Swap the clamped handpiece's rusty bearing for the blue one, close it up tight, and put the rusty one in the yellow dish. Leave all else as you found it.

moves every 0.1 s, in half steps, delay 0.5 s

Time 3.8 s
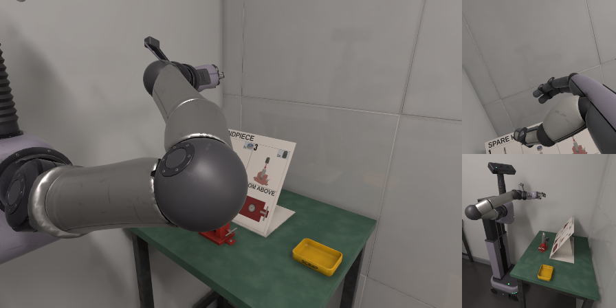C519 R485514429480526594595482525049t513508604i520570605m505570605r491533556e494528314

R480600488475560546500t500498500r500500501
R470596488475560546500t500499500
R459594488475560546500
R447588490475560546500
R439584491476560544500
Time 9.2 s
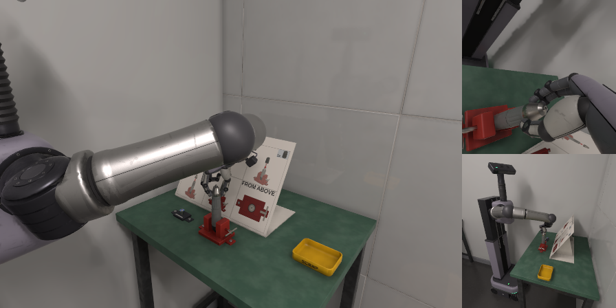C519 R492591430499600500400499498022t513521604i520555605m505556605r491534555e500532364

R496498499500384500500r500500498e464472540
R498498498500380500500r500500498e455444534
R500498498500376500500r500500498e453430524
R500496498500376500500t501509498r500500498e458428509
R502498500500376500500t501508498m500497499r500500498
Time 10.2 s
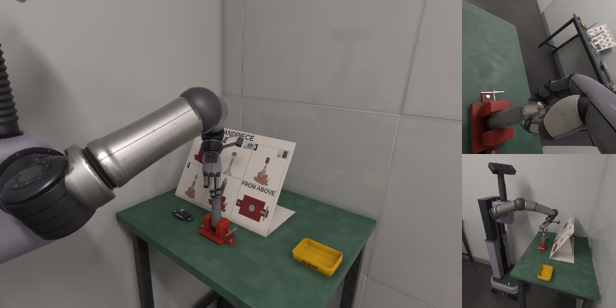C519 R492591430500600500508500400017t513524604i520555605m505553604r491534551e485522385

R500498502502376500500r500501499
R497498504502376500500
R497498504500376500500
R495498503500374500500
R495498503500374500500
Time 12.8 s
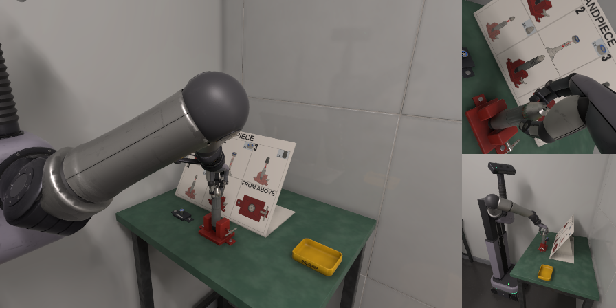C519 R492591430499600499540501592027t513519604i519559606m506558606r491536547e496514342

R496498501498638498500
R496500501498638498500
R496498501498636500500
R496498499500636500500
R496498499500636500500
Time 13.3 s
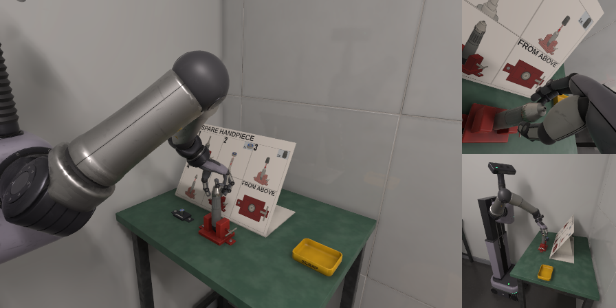C519 R492591430499600500598501520034t513516604i519562606m506563605r491534554e488508363

R496500499500636500500
R498500500498636500500
R498500500498636500500
R498498500500636500500e533540488
R498498498500636500500
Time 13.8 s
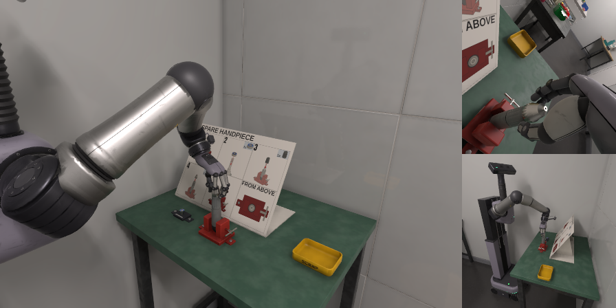C519 R492590430500600500566500425033t513516604i519562606m506562605r491534555e482513381

R498498498500636500500e548524450
R498498500500636500500e560532426
R498500500500636500500e569542401
R498498498500638500500e566542384
R498496498500638500500
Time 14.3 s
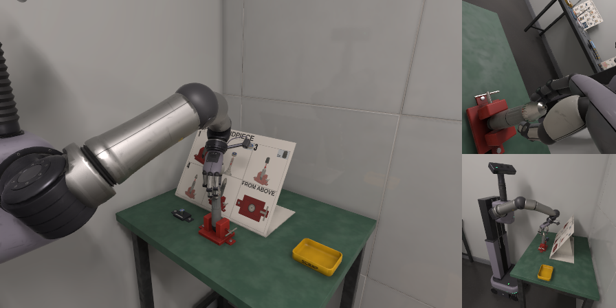C519 R492591430500600500458500409033t513516604i519562606m506562605r491534555e487524384

R496496499500638500500
R496496501502638500500
R496496501502636500500
R496496499502616500500e495472414
R494496499504572501500
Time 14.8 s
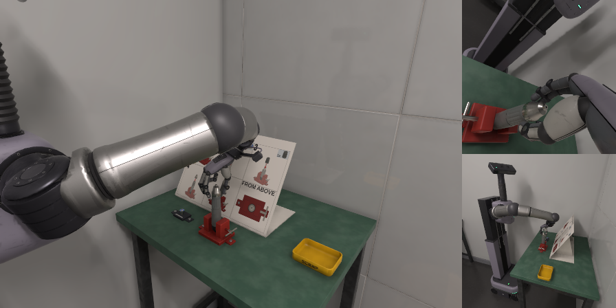C519 R492591430501600500402501480033t513516604i519562606m506562605r491534555e498530369

hold
hold
hold
hold
Rt500504500i501494499m500495500
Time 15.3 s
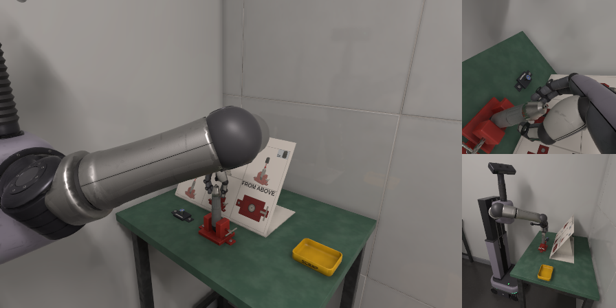C519 R493591430501600499432501573033t513516604i519562606m506562605r491534555e501526345

hold
Ri500494500m500495500
Rt500503500i500496500m500495500
Rt500503500i500496500m500495500
Rt500503500i499500500m500495500
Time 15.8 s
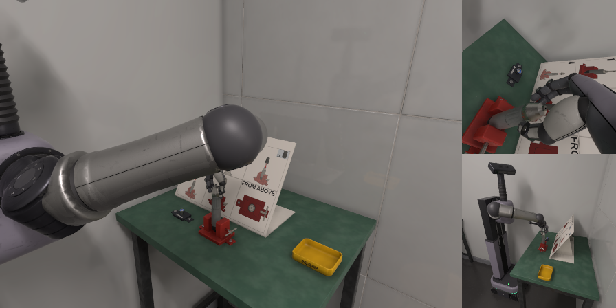C519 R492590430500600500443500582033t513516604i519562606m506562605r491534555e501525342

Rt500503500i500501500m500501500
Rt500501500i500498500m500498499
Rt500507499i500495499m500495498r500500499
Rt501511497i499492498m499492497r500500497
R498500500498478500500t501512497m499492497
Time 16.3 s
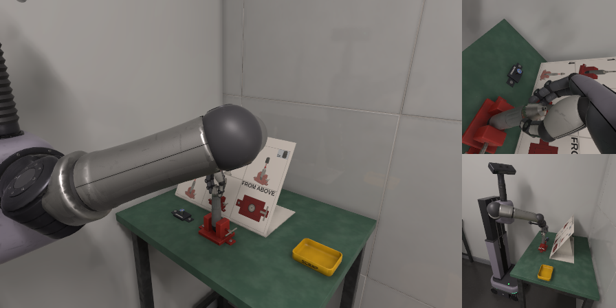C519 R492590430500600501442500582021t513521604i520555605m506555606r491534555e501525342

R500500500498436500500t501513496i499492498m499491497
R500500500498394500500t501508498i499494499m500494498r500500498
R500500502500372500500t500508498m500493498r500500498
R498500502500364502500t499509498i498492498r500500498
R498500500500362502500t499511497m500492497r500500498
R498500500500362502500t499512497i498491497r500501498
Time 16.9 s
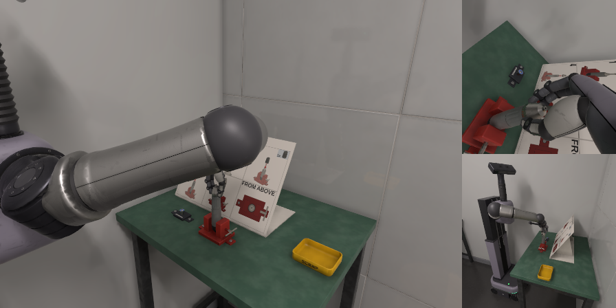C519 R492590430500600500437500577018t513524604i520554605m505554605r491534552e501526343

R498500502500362500500r500501498
R498500502500362500500m501492497r500501498
R498500502500362500500
R498500502498362498500e457472559
R498500502498362498500e449442547
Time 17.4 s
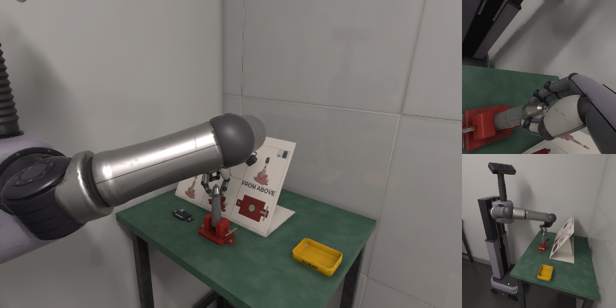C519 R492590430500600500400500492017t514524604i520554606m504554605r491534550e500532362

R498498502500362498500e445420533
R500498502500362498500
R500498502500362498500t498513496i499492498m500493498r500501499e473436491
R500500502498362498500
R500500502498360498500
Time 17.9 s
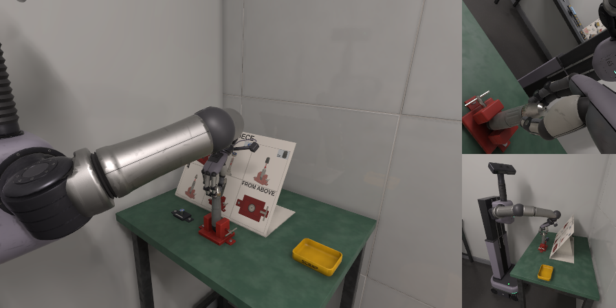C519 R492590430499600501457500410017t514523604i520553605m505553605r491535547e492533381

R498500502500362500500
R498500500500362500500
R498500500500362500500
R498500500500362500500
R496500499500364500500
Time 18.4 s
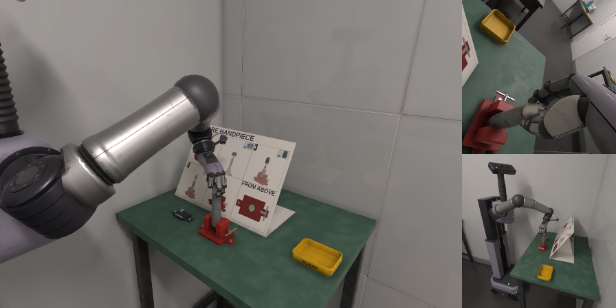C519 R492590430500600500557500418017t513523604i520553605m505554606r491536547e485518383

R496500499500364500500
R496500499500364500500
R496500499500368500500
R498500498500380500500
R498500498500390502500e509518439
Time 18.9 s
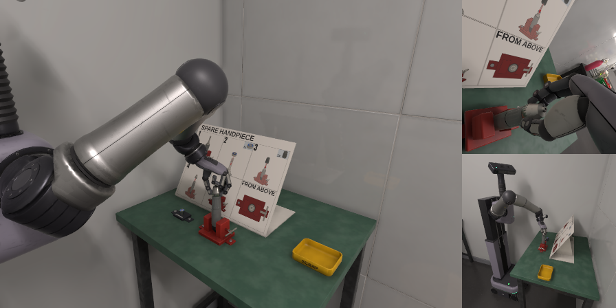C519 R492590430500600500600500509017t512523604i520553605m505553606r491536547e489511367

R498500500502422500500
R500498500502458500500
Rt501513497m500492497
R500500500t501512497
Rt501510497i498494498m500493497
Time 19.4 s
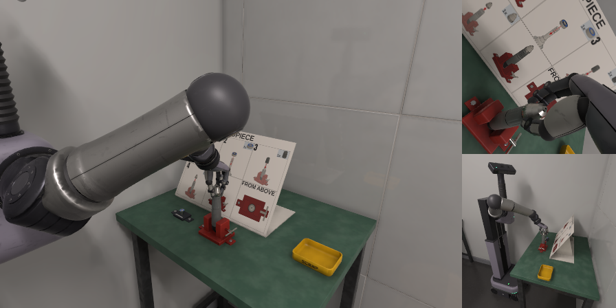C519 R492590430500600499547501588017t512523604i520553606m505554606r491536547e496515344

Rt500509498i499495498m500494498
hold
Rt500506499i499496499m500496499
Rt500502500i499499500m500499500
R498500500500498500500t500499500i500501500m500501500
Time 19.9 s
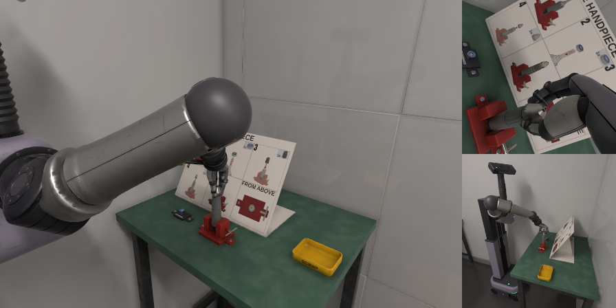C519 R492590430500600500522500597018t513523604i521554605m506554606r491536547e497517339

Rt500498500i500502500m500502500
R498500500500510500500t500496500i500503500m500503500
R498500500498544500500t500495500i500506500m500507500r500500501e497492516
R496498501500576500500i499507500m500507500r500499504
R497498504500604500500i499505500m500505499r500497505
R497496504502622498500i500502500r500498506
R497496504500632498500r500499505
R498498502500636498500
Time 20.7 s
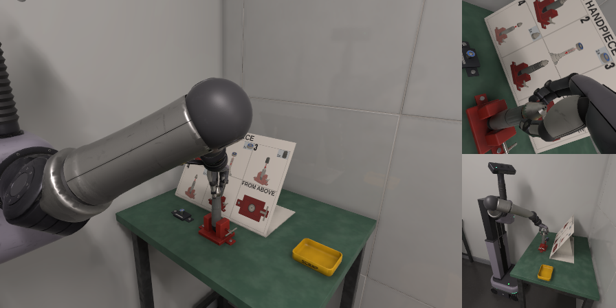C519 R492590430500600500526500597024t513520605i520557606m505557606r491536547e497517339

R498498502500638498500m500499500r500500502
R498498500500638498500
R496498499500638498500
R496498501498638498500
R496500501498636500500
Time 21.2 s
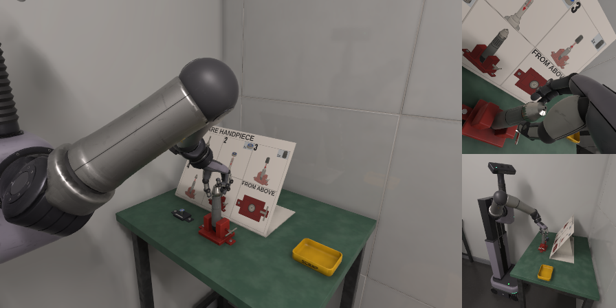C519 R492590430499600500593501536033t513517604i520563606m505563605r491534554e491510358

R496500501500636500500
R496500499500636500500
R496498499500636500500
R498498500500636500500
R498498500500636500500
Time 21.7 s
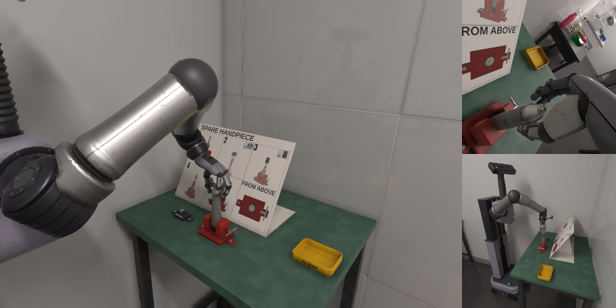C519 R492590430500600500584500445033t513516605i520563606m505562605r491534555e484511376

R498498500498636500500e531540485
R498498500498636500500
R498500498500636500500
R498500498500636500500e557524423
R498498500500636500500e566536396
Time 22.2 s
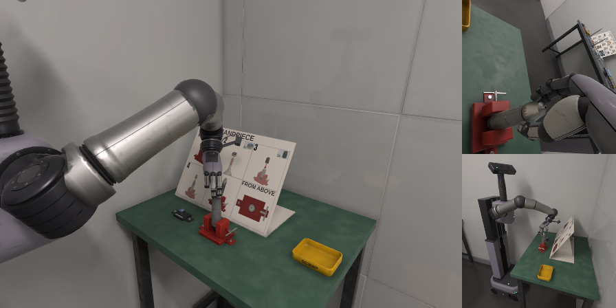C519 R492590430500600501494501400033t513516605i520563606m505562605r491534555e484520385

R498498500500638500500e564540382
R498496498500638500500e550526373
R498496500502638500500
R496496499502638500500
R496496501502636500500
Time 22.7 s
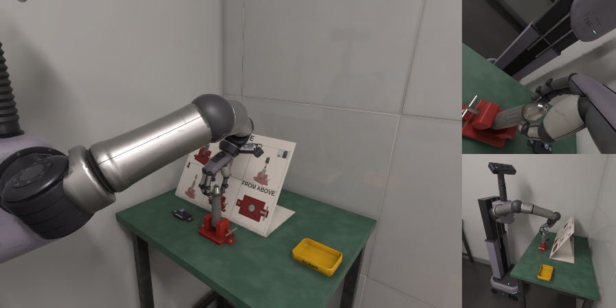C519 R492591430501600500411500454033t513516605i520563606m505562605r491534555e492526378

R494496501502608500500
R494496501504562501500
hold
hold
hold
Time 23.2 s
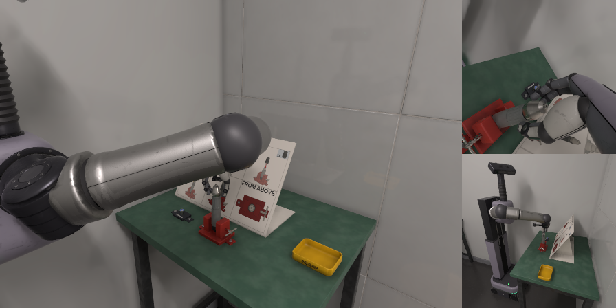C519 R493591430501600499416501555033t513516605i520563606m505562605r491534555e502530352

Rt500501500i500498500
Rt500505500i500494500m500495500
Ri500494500
Rt500505500i500493500m500495500
Rt500504500i500493500m500495500
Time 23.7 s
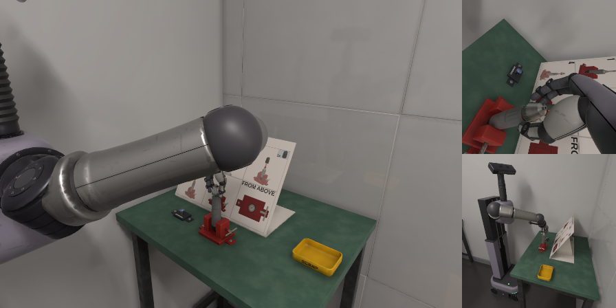C519 R492590430500600500443500582033t513516605i520563606m505562605r491534555e501526342

Rt500504500i500493500m500495500
Rt500499500i499499499m500497500
Rt500505498i499496498m500498499
Rt501511497i498494498m500497498r500500498
Rt501513497i499492498m500496498
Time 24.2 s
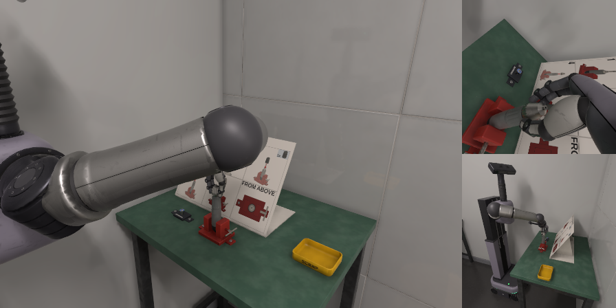C519 R492590430500600500442500582021t513522605i521555606m505556605r491534555e501526342

Rt501509498i499493498r500500497
R498498500498472500500
R498498500498426500500r500500498
R500498500500388500500r500500498
R498498500500368500500
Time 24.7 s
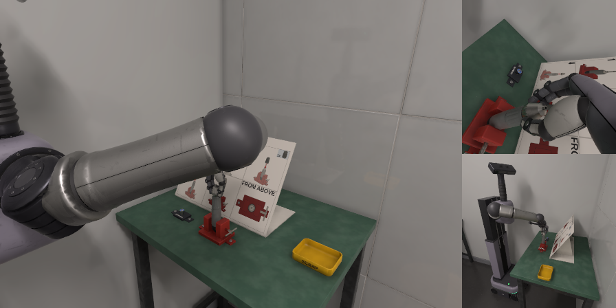C519 R492590430500600500442500582019t513523604i520554606m506555605r491534554e501526342

R498498500500364502500t500510497i498492498m499494498r500500498
R498498500500362502500t500511497r500501498
R498498500500362502500t500512497i498491498r500501498
R498498500500362500500r500501498
R498498500500364500500i499491497
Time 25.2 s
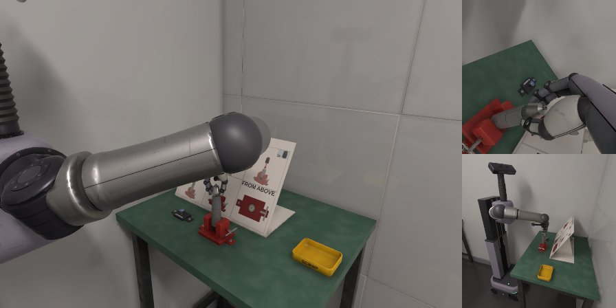C519 R492590430501600500408501539018t513524604i521554606m506555605r491534551e502531353

R498498502500364500500m501494497r500501499
R496498501500362500500e453460556
R496498501500362500500e447434543
R498496500500362498500e450422527
R498498500500364498500
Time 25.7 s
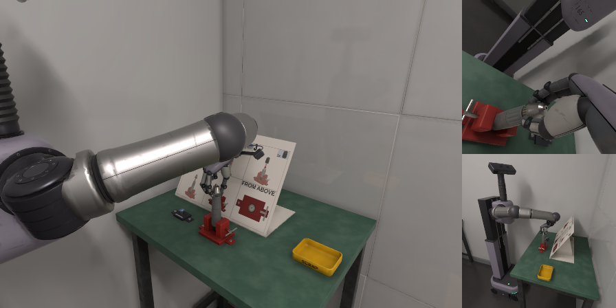C519 R492590430500600500415500448018t513524604i520554606m504555605r491535548e497534373

R498498500500364500500
R498498500500362500500
R498498500500362500500
R498496500500362500500
R498498500500364500500
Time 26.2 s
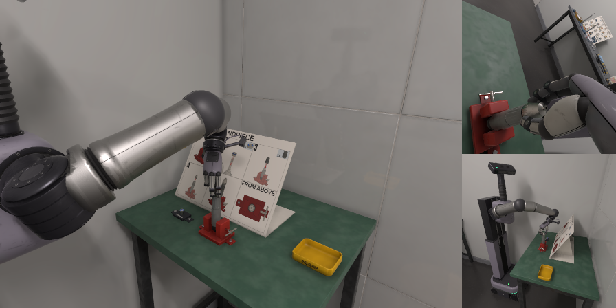C519 R492590430500600500502500400018t513524604i521553605m505555605r491536547e487525384

R498498500500364500500
R498498500500364500500
R498498500500362500500
R498498500500362498500
R498498500500364498500
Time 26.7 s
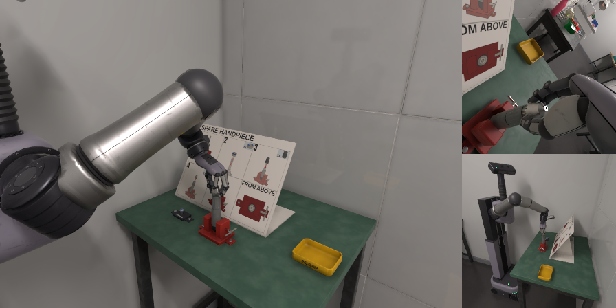C519 R492590430499600500588501452018t513524604i520553605m506555604r491536547e487515377

R498498500500372500500
R498498500500382500500
R498498500502396500500e504512444
R498498500502428500500
R498496500502464500500
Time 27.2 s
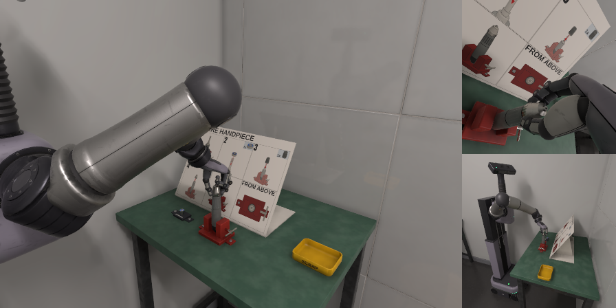C519 R492590430500600500585501552018t513523604i520553605m506554604r491536547e494514355

hold
Rt499512496i499493498m499494498
hold
Rt499510497i499494499m500495499
R500498500500500500500t500504499i499498499m501498499
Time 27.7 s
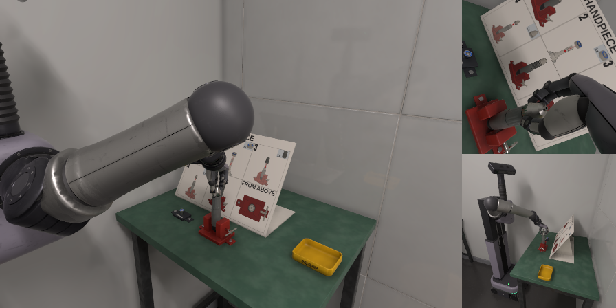C519 R492590430500600500524500597017t513524604i520553605m506555604r491536547e497518339

Rt501499500i499500500m501500500
Rt500498500i500502499m500502499
R498498500500504500500t500497500i500503500m500503500
R498500500500534500500t500496500i500504500m500504500e498494510
R498498500500570500500t500495500i499507500m500505500r500499503
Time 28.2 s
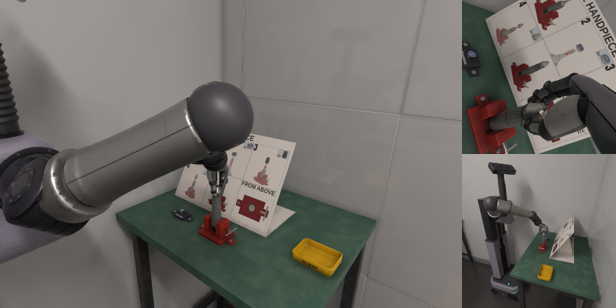C519 R492590430500600500522500597018t513524604i521554606m505555605r491536547e497518339

R498498502500600500500m500503500r500499504
R497498504500620498500m500502500r500499505e479466584
R497498504500630498500i500501500r500499505
R498498502500636498500m500501501r500499504
R498498502500638498500
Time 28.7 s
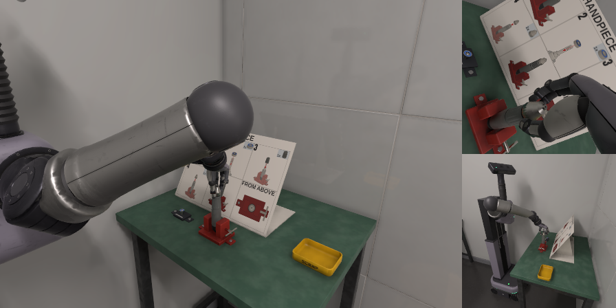C519 R492590430500600499533501595026t513520604i521558606m506559605r491536547e497518339

R496498501500638498500
R496498501500638498500r500500501
R496498501500638500500
R496498499498638500500
R496498499498636500500
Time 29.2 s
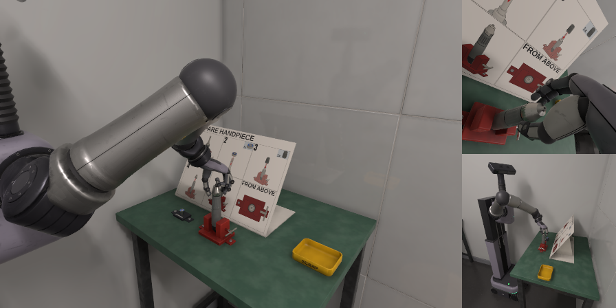C519 R492590430499600500595501530033t513517604i520563605m506562605r491534554e492511356

R496498499498636500500
R496500499500636500500
R498500500500636500500
R498500500500636500500
R498498500500636500500e528538491
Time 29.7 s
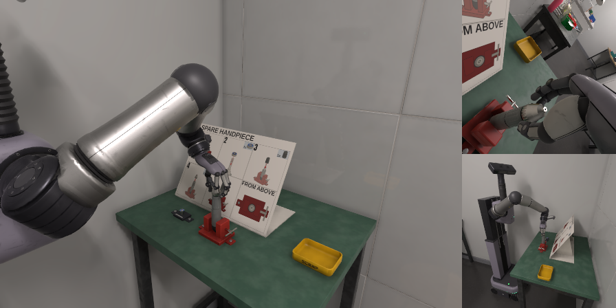C519 R492590430500600500566500425033t513517604i520563605m506562606r491534556e484515380

R498498500498636500500
R498498500498636500500
R498498498498636500500e551518432
R498498500500636500500e562528404
R498498498500638500500e564536384
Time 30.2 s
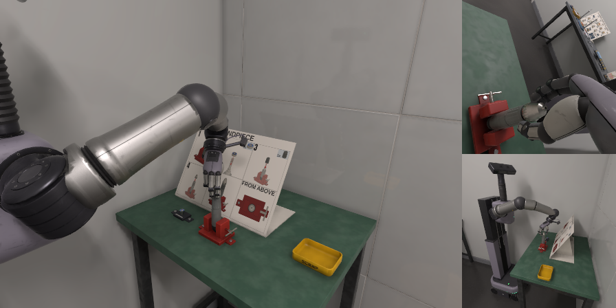C519 R492590430500600501478500402033t513517604i520563605m506562606r491534556e485522385

R498496498500638500500
R498494500500638500500
R496494501502636500500
R494496501502636498500
R494496499502616500500e495470414
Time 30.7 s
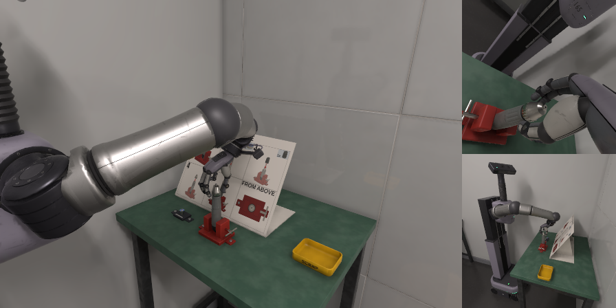C519 R492590430500600500405500470033t513517604i520563605m506562606r491534556e494528374

R494496499504572501500
hold
hold
hold
R498498502500500500500
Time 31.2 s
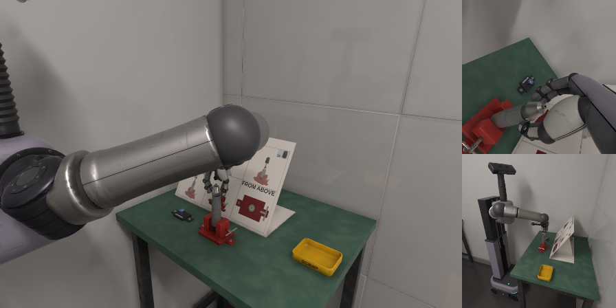C519 R492590430501600499432501573033t513517604i520563605m506562606r491534556e501525345

hold
Rt500504500i500495500m500494500
hold
Rt499504500i500495500m500494500
Rt499504500i500495500m500494500
Ri500495500m500494500
Rt500503500i500495500m500499499
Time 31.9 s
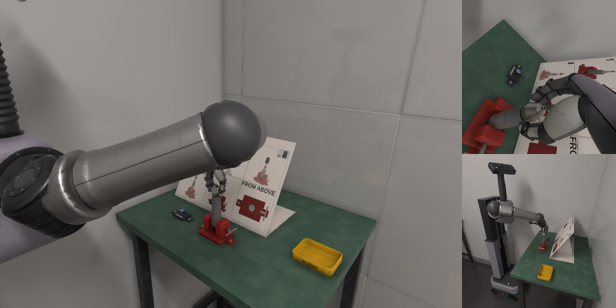C519 R492590430500600500443500582033t513517604i520563605m506562606r491534556e500524342

R498500500t501500500i500499500m500498499
Rt501507499i499497499m499495498r500500499
Rt501513497i499494498m499492497r500500497
Rt501512497
R498500500498480500500t501512497i499494498m500492497
